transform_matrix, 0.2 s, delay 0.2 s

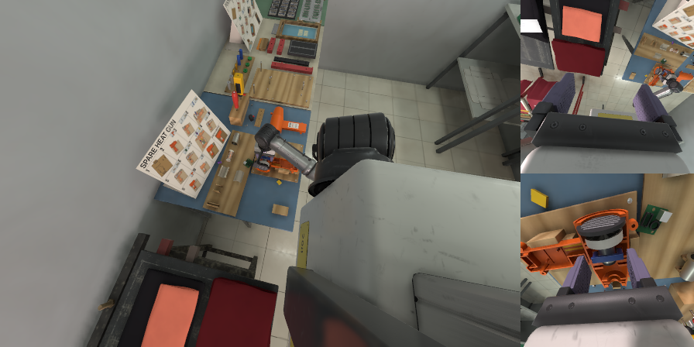R 214 -449 941, -1 1 -100, 100 -6 -1, 58. L 454 118 1521, 0 0 -100, 0 -100 0, 94. Base. Head -80 69. Camera 170 -55 1710, 6 -36 -93, -98 -17 0
right matrix: 0.055 0.998 -0.006 0.214 0.998 -0.055 0.007 -0.449 0.007 -0.006 -1.000 0.941; gripper: 0.058
left matrix: 1.000 0.000 0.000 0.454 0.000 -1.000 0.000 0.118 0.000 0.000 -1.000 1.521; gripper: 0.094
base: 0.000 0.000 0.000
head: -1.396 1.198

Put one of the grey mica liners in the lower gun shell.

right matrix: 0.063 0.998 -0.004 0.268 0.998 -0.063 0.006 -0.420 0.005 -0.004 -1.000 0.962; gripper: 0.064
head: -1.394 1.198
